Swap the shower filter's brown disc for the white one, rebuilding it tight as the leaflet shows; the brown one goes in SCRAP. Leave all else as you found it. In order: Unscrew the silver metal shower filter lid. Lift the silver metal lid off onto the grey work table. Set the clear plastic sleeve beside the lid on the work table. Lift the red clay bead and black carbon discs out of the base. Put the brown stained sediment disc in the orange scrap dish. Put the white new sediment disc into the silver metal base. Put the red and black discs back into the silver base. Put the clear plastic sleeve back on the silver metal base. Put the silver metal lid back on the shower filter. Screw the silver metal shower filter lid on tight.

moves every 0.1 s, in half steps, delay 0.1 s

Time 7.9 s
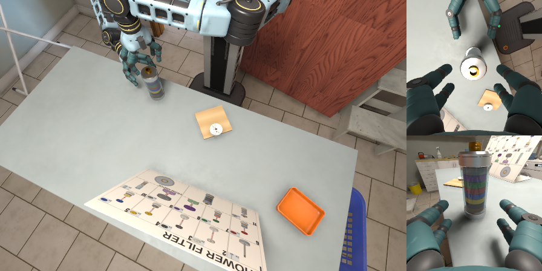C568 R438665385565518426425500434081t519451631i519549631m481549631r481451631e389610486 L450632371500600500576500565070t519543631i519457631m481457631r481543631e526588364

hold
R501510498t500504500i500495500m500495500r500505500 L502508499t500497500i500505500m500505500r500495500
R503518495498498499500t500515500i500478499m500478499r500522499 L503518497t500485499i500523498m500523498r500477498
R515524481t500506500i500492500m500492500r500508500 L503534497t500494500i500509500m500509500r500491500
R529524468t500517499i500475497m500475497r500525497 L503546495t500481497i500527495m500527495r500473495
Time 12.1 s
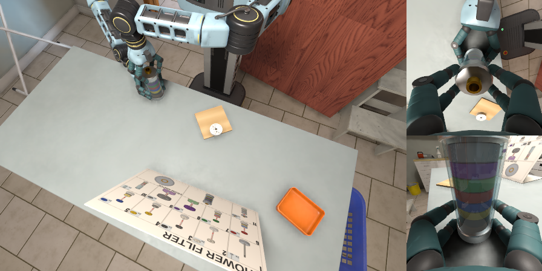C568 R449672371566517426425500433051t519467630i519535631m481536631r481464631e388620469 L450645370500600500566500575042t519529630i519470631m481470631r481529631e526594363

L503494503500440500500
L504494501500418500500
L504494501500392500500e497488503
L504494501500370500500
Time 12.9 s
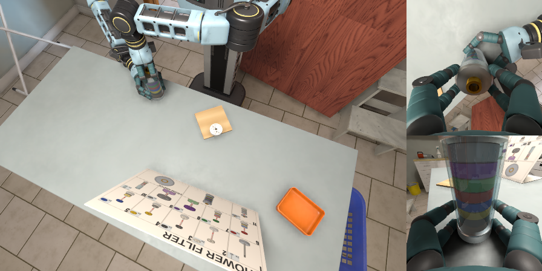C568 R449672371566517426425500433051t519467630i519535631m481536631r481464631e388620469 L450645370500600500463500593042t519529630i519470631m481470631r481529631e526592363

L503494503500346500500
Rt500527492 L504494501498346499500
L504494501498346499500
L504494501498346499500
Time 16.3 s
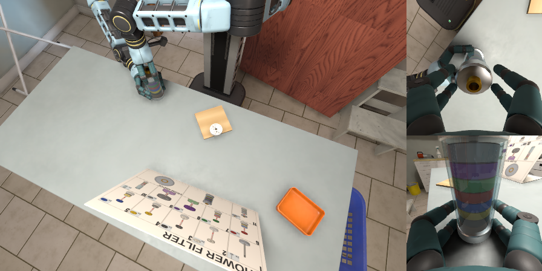C568 R449672371565517426425500434051t519467630i519535631m481536631r481464631e388620469 L450644370500600500523500403060t519538631i519462631m481462631r481538631e527584365

L504498501500648500500
L502498501500646500500
L502500501500646500500
L502500501500648500500
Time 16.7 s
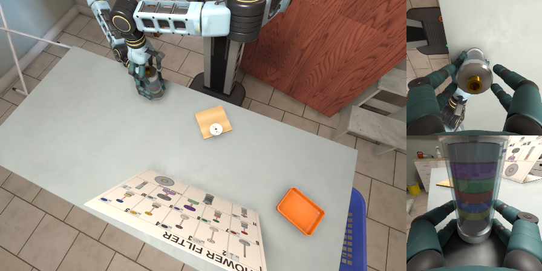C568 R449672371565517426425500434051t519467630i519535631m481536631r481464631e388620469 L450644370500600500446500416059t519538631i519462631m481462631r481538631e527586365

L502498501500648500500
L504500501500648500500
L504498501499648502500
L503498503499648502500
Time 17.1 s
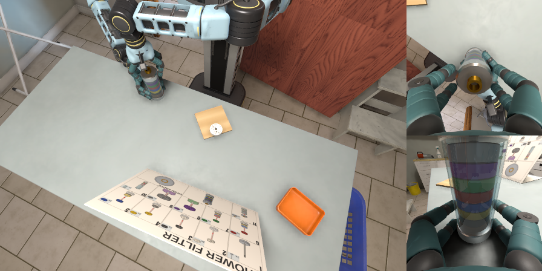C568 R449672371565517426425500434051t519467630i519535631m481536631r481464631e388620469 L450644370501600500402501480059t519538631i519462631m481462631r481538631e526589364

L504498501500648500500
L502500501500646500500
L502500501500646500500
L502500501500646500500
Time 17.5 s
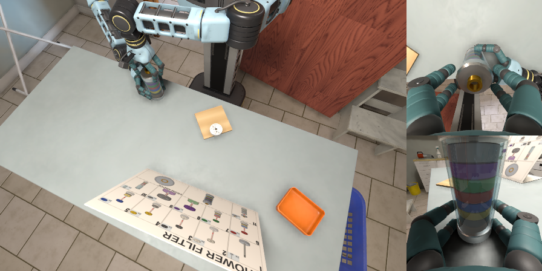C568 R449672371565517426425500434051t519467630i519535631m481536631r481464631e388620469 L450644370500600500417500556059t519538631i519462631m481462631r481538631e526590364

L502498501500648500500
L504498501500648500500
L504498501500648500500
L504500501500648500500
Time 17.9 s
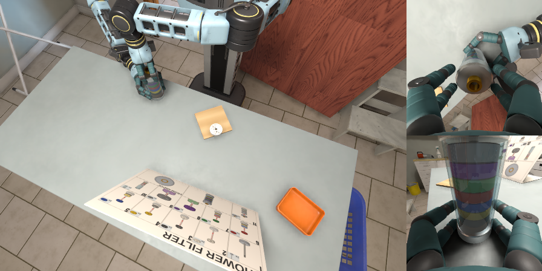C568 R449672371565517426425500434051t519467630i519535631m481536631r481464631e388620469 L450644370500600500483500599059t519538631i519462631m481462631r481538631e526592363

L502500501500648500500
L501500502500646500500
L502498501500646500500
L502498501500646500500
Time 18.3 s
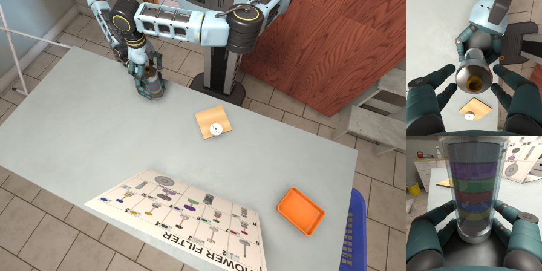C568 R449672371565517426425500434051t519467630i519535631m481536631r481464631e388620469 L450644370500600499559500581059t519538631i519462631m481462631r481538631e526593363

L504498501501640498500
L504498501501604498500
hold
L502500501500526500500
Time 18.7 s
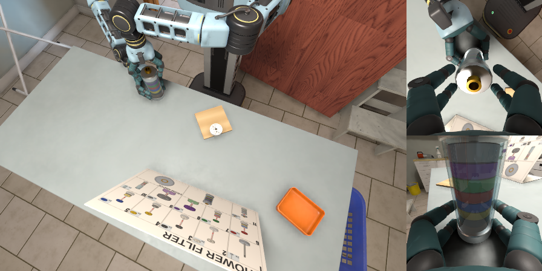C568 R449672371565517426425500434051t519467630i519535631m481536631r481464631e388620469 L450644370500600500598500520059t519538631i519462631m481462631r481538631e526594363

hold
hold
hold
L503498503500488500500t500494500i500506500m500506500r500494500
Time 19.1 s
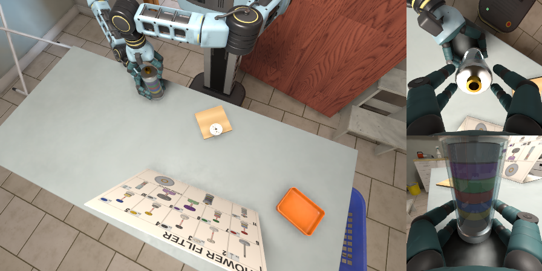C568 R449672371565517426425500434051t519467630i519535631m481536631r481464631e388620469 L450644370500600500600500509059t519538631i519462631m481462631r481538631e526594363

L503498503500472500500t500488500i500512500m500512500r500488500
L504498501500436500500t500488500i500512500m500512500r500488500
L502498501499398502500t500489500i500508500m500512500r500488500
L502498501499372502500t500495498i500510498m500510498r500492498
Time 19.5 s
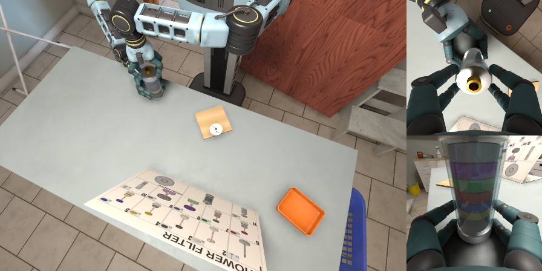C568 R449672371565517426425500434051t519467630i519535631m481536631r481464631e388620469 L450644371501600500598499522047t519531631i519467632m481467631r481531631e526594363

L502500501499358502500t500488496i500520494m500520494r500482495
L502500501500354500500t500483494i500529490m500529490r500474491
L504498501500352500500i500528491m500528491e501486502
L504498501500350500500i500526492m500526492
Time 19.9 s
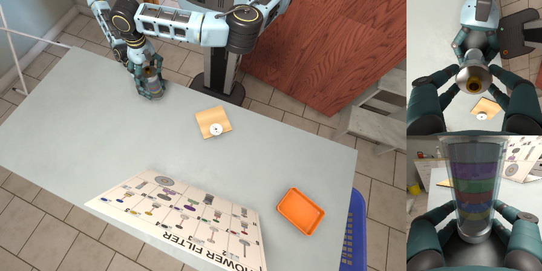C568 R449672371566517426425500433051t519467630i519535631m481536631r481464631e388620469 L450644371500600500559500581045t519530631i519469631m481469631r481530631e526594363

L504496501499350502500
L504496501499350502500
L504496501499350502500
L504496501500350500500
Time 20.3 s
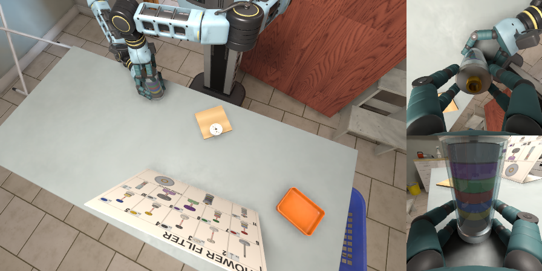C568 R449672371566517426425500433051t519467630i519535631m481536631r481464631e388620469 L450644370500600500482500598044t519530630i519469631m481469631r481530631e526591363

L502496501500350500500
L502498501498352499500
Rt500527493i500456481m500456483 L504496501498352499500
L504496501498350499500
